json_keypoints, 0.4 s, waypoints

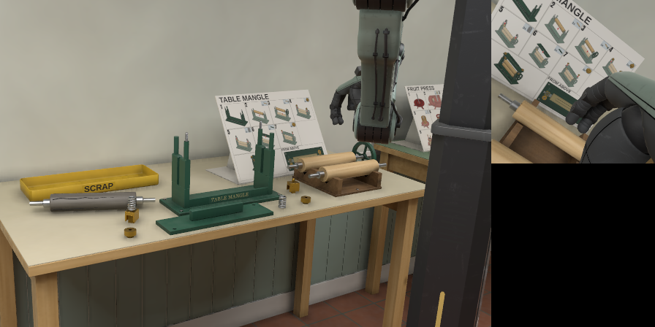R 300 -593 220, 0 0 -100, 86 -51 0, 63, tips 19 15 149, 31 97 150, 8 98 150, -13 48 80. Base. Camera -210 1130 558, 43 -86 -27, -89 -46 5
{"arm": {"points": [300.4, -593.2, 339.5, 264.6, -571.8, 219.6, 336.2, -613.9, 219.5], "thumb": [19.3, 15.2, 148.7], "index": [30.9, 97.2, 150.1], "middle": [7.9, 97.5, 150.2], "ring": [-13.4, 48.3, 79.7]}, "base": [0.0, 0.0, 0.000]}

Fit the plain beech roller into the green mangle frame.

{"arm": {"points": [282.7, -607.6, 253.0, 246.0, -587.3, 133.1, 318.1, -628.3, 132.8], "thumb": [19.1, 15.5, 148.7], "index": [30.9, 96.5, 150.1], "middle": [7.9, 98.1, 149.9], "ring": [-13.3, 48.1, 79.9]}, "base": [0.4, 0.0, 0.001]}
